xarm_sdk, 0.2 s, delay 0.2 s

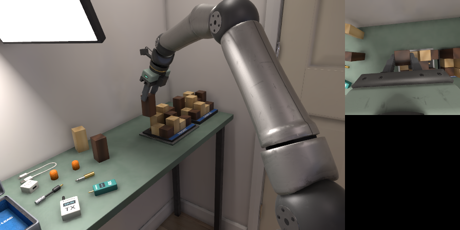R 672 -308 166, 46 1 -89, 1 -100 0, 39. Base. Camera 19 384 462, 57 -73 -37, -80 -60 -5
arm.set_servo_cartesian([672.3, -307.9, 165.7, -180.0, -27.7, 0.7])
arm.set_gripper_position(303)
base.move(0.0, 0.0, 0.0)

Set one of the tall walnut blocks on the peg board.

arm.set_servo_cartesian([672.4, -307.9, 160.0, -179.9, -27.8, 0.6])
arm.set_gripper_position(226)
base.move(-0.2, 0.0, 0.0)
